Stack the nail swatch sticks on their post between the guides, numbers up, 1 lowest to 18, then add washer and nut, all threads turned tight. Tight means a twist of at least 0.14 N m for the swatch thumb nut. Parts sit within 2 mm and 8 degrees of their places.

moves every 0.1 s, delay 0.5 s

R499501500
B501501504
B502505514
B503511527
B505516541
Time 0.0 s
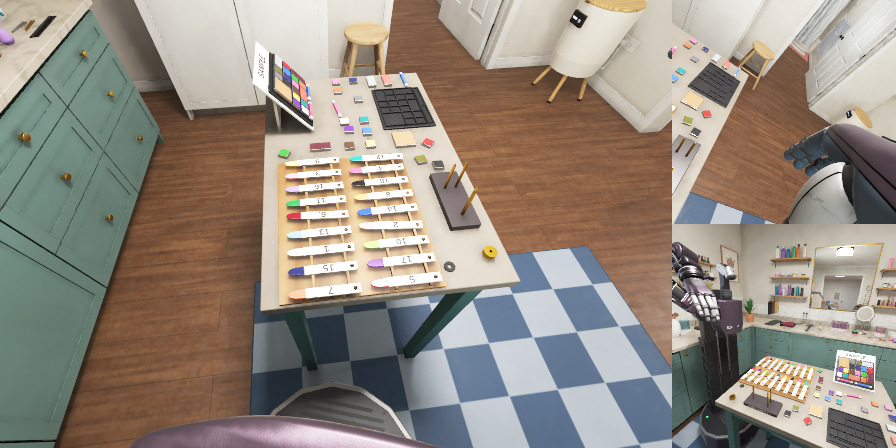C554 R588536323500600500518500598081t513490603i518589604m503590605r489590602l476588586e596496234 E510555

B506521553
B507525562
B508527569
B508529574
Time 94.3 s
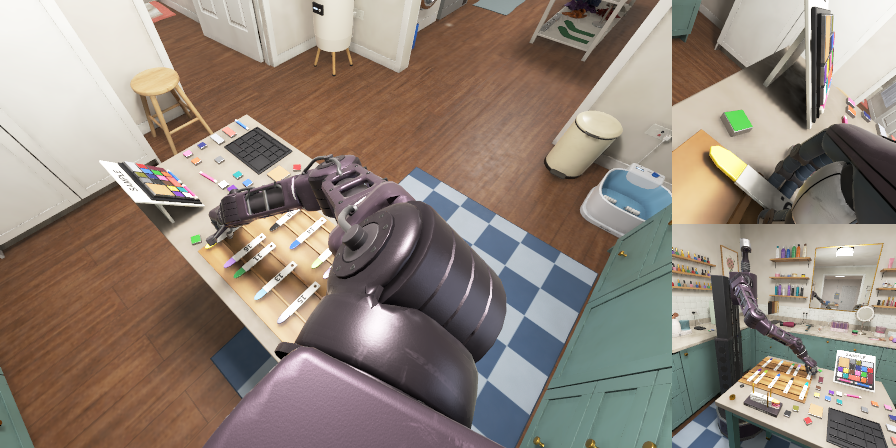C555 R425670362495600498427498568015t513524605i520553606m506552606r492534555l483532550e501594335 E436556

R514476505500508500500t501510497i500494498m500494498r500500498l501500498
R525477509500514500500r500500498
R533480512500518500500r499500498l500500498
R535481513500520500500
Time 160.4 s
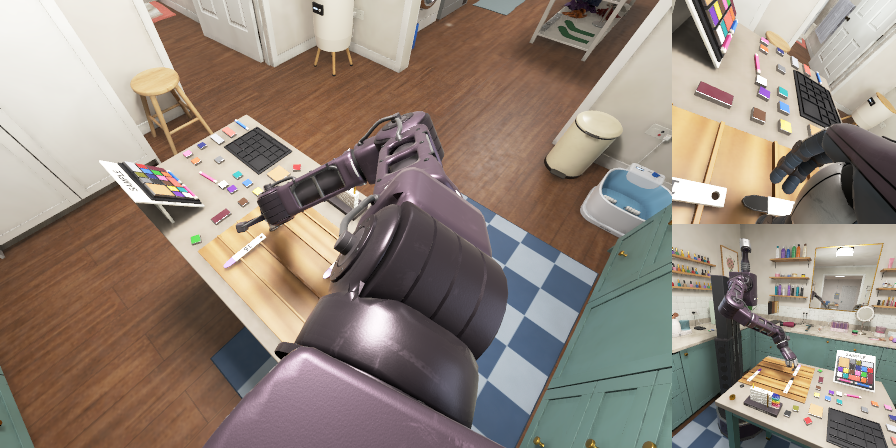C555 R456656361495600500460498592026t513520605i520559606m505559605r492534556l482532550e527579342 E436556

R484510487500488501500
R491506493500494500500
R497502497500498500500
hold
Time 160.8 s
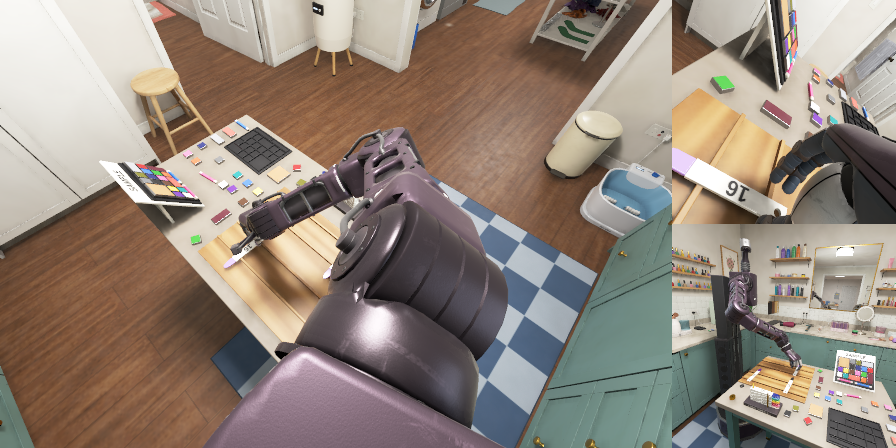C555 R445663352495600499437498577026t513520605i520559606m505559605r492534556l482532550e521585340 E436556

hold
R501501499
R501504499
R501511499
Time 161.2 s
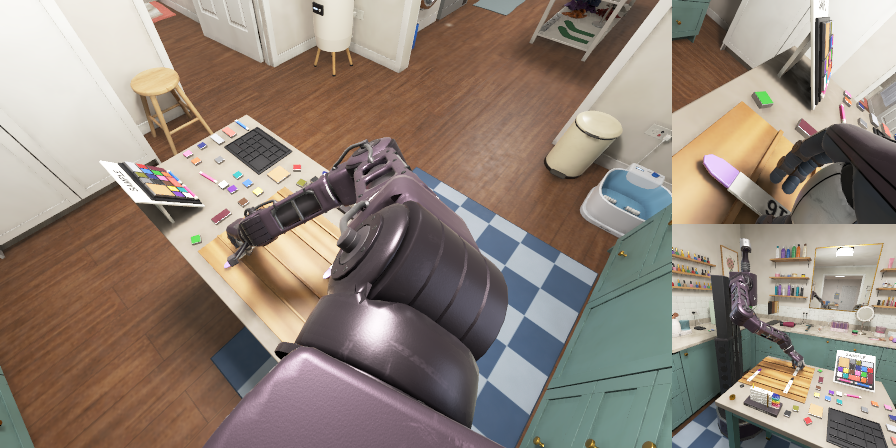C555 R439667348495600498426498568026t513520605i520559606m505559605r492534556l482532550e516589339 E436556

R500512499
hold
hold
hold
Rt500506500i500493500m500495500
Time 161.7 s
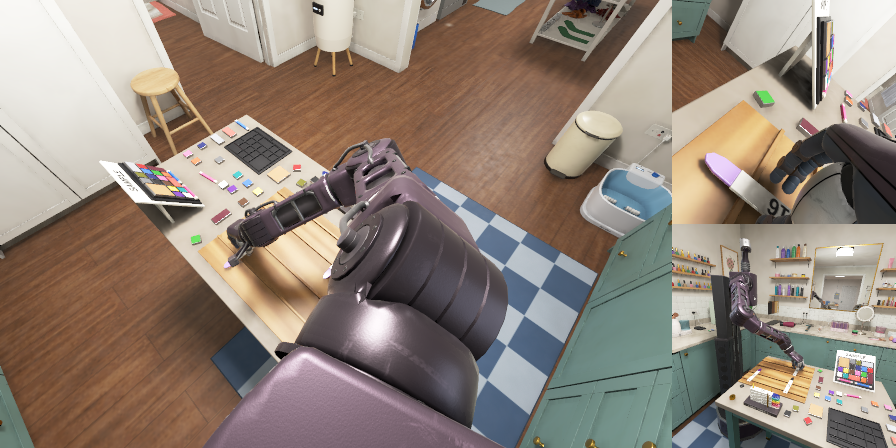C555 R439667348495600498426498567026t513520605i520559606m505559605r492534556l482532550e516589339 E436556

hold
Ri500493500m500494500
Rt500505500i500493500m500494500
Rt499500500i499498500m500494500
Rt500503499i499496499m500499499
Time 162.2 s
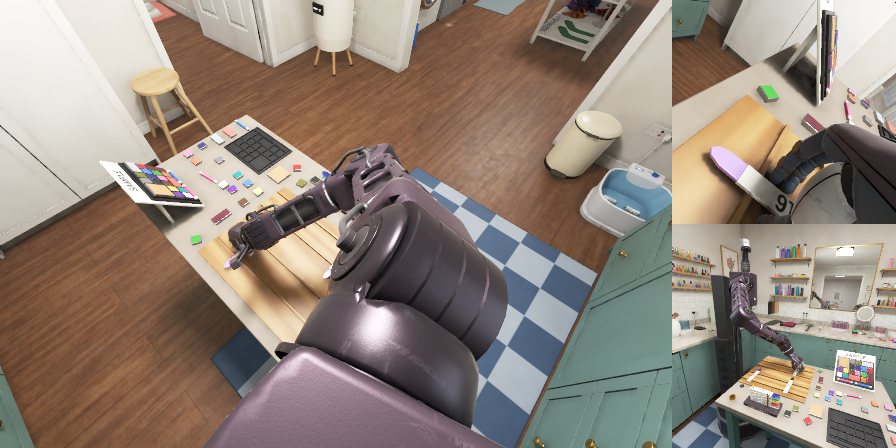C555 R439670348495600498426498568026t513520605i520559606m505559605r492534556l482532550e516591337 E436556

Rt501509497i499495498m500498498r500500498l500501499
Rt501513496i499495498m500498498l501500498
R502495500500502500500i499495498m500497498r500500497
R505484502500503500500t501511497i499494498m500495498l501500498
